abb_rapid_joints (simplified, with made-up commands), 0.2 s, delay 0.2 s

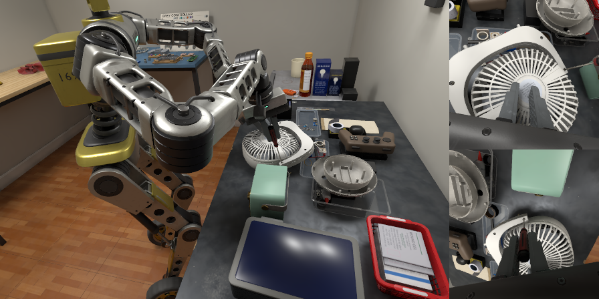R joints 61 63 -66 122 -116 85 154, 423 -254 903, 29 -1 -96, -95 14 -28, 14. L joints 80 5 -109 93 37 -47 -111, 456 -140 844, 49 -48 -73, -70 -71 0, 16. Torso joints 396. Base. Camera 184 -796 1271, 15 81 -57, 97 -24 -8
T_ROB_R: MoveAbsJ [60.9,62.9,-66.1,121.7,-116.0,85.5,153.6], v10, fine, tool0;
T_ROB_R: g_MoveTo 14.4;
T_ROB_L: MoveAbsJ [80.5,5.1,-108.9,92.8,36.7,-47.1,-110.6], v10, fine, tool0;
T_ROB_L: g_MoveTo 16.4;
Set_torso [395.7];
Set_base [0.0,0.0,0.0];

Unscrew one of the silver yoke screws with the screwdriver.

T_ROB_R: MoveAbsJ [61.3,62.7,-65.9,120.6,-114.7,85.6,151.5], v30, fine, tool0;
T_ROB_R: g_MoveTo 0.5;
T_ROB_L: MoveAbsJ [80.0,4.6,-109.4,91.8,37.4,-46.7,-111.1], v30, fine, tool0;
Set_torso [394.9];
Set_base [0.1,0.0,0.0];
